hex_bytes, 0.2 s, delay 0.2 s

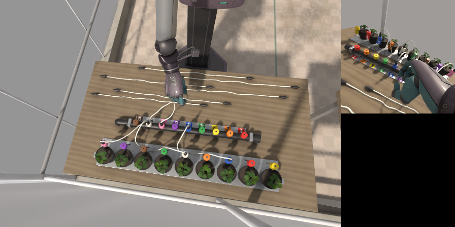R 8 777 329, 31 95 -8, -11 -5 -99, 9, tips 18 30 106, 18 65 108, 6 43 74, -10 40 66, -22 39 59. Base. Camera 909, -7 95 32, 100 7 0

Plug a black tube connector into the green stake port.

7F77DE98182D82F818E6C800800800800800800800800800800800800800800800800800800
